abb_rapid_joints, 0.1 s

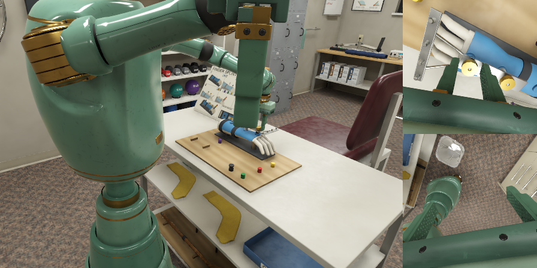R joints 109 -15 68 91 9 153 34, 397 -436 535, 0 0 -100, 0 -100 0, 110. L joints 60 62 -76 82 102 -86 -73, 453 438 134, 0 1 -100, -87 49 0, 34. Torso joints 441. Base. Camera 397 -725 620, -15 89 -42, 98 18 3
T_ROB_R: MoveAbsJ [108.7,-15.5,68.4,91.0,9.0,152.8,33.8], vmax, fine, tool0;
T_ROB_R: g_MoveTo 110.0;
T_ROB_L: MoveAbsJ [60.3,62.0,-76.5,82.2,101.5,-86.3,-73.4], vmax, fine, tool0;
T_ROB_L: g_MoveTo 34.5;
Set_torso [441.4];
Set_base [0.0,0.0,0.0];

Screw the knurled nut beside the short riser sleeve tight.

T_ROB_L: MoveAbsJ [60.9,62.0,-77.3,82.2,101.8,-86.2,-43.9], vmax, fine, tool0;
Set_base [0.1,-0.1,0.0];
